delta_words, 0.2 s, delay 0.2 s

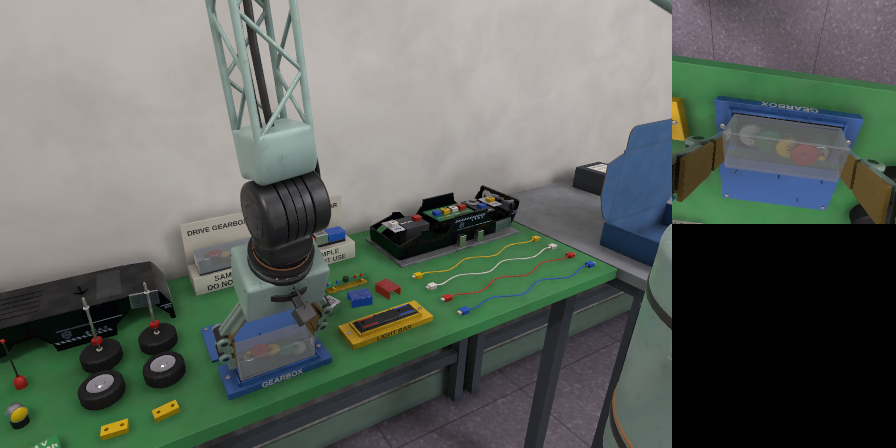R -130 510 624, -18 91 37, -90 0 -44, 135. Camera 1362, -2 41 91, 100 4 0

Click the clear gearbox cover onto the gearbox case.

R left 1 down 10 away 1 close 10
